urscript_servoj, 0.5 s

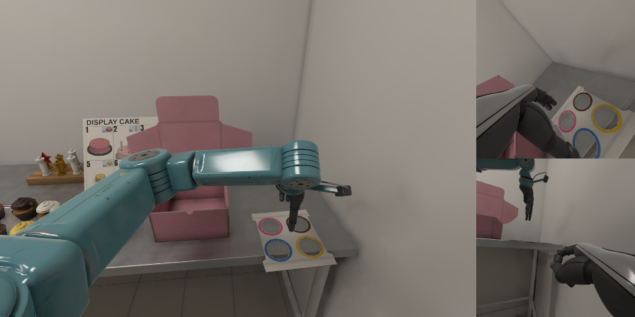R joints -9 17 -32 106 42 -3 1, 384 -5 779, 35 73 -59, 86 1 51, 0, tips 33 78 95, 29 110 121, 5 40 64. L joints 87 40 -75 105 45 -102 91, 565 231 989, 1 1 -100, -82 -58 -1, 90, tips 15 6 124, 21 -99 125, 4 -99 125. Torso joints 283. Base. Head 39 28. Camera 148 58 1366, 69 56 -46, 63 -77 0
servoj([-0.1577, 0.2904, -0.5593, 1.8552, 0.7405, -0.0438, 0.0130]) # right
rq_move(255) # right
set_thumb([0.033, 0.078, 0.095]) # right
set_index([0.029, 0.110, 0.121]) # right
set_middle([0.005, 0.040, 0.064]) # right
servoj([1.5232, 0.7034, -1.3134, 1.8293, 0.7888, -1.7829, 1.5829]) # left
rq_move(16) # left
set_thumb([0.015, 0.006, 0.124]) # left
set_index([0.021, -0.099, 0.125]) # left
set_middle([0.004, -0.099, 0.125]) # left
set_torso([0.283])
set_base([0.000, 0.000, 0.0000])
set_head([0.6854, 0.4834])

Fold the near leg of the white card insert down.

servoj([0.2921, 0.2682, -0.8116, 1.6234, 1.1410, -0.0694, 0.2782]) # right
servoj([1.4167, 0.5934, -1.3627, 1.5355, 0.6569, -1.6237, 1.5962]) # left
rq_move(17) # left
set_thumb([0.015, 0.005, 0.125]) # left
set_index([0.021, -0.099, 0.126]) # left
set_base([0.000, 0.000, 0.0001])
